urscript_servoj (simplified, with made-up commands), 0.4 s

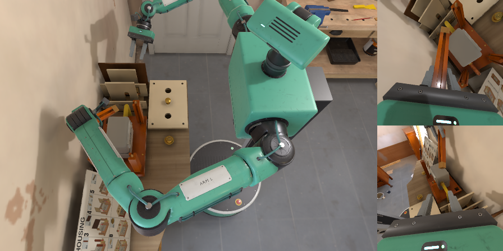R joints 59 79 -68 109 -48 47 -65, 545 -311 365, 27 80 -53, 95 -32 0, 41. L joints 96 28 -99 83 -77 57 -91, 701 35 374, 17 -44 -88, -56 69 -46, 31. Torso joints 859. Base. Camera 372 506 1283, -6 -44 -90, -100 3 5
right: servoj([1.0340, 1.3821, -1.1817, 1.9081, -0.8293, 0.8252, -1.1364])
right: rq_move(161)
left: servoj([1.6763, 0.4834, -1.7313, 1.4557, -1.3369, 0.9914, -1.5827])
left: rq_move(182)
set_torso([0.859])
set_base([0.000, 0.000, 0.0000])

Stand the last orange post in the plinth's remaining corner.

right: servoj([1.0346, 1.3817, -1.1813, 1.9093, -0.8301, 0.8247, -1.1344])
left: servoj([1.7193, 0.2690, -1.8054, 1.4039, -1.5565, 0.9614, -1.5427])
left: rq_move(255)
set_base([0.000, 0.000, 0.0002])
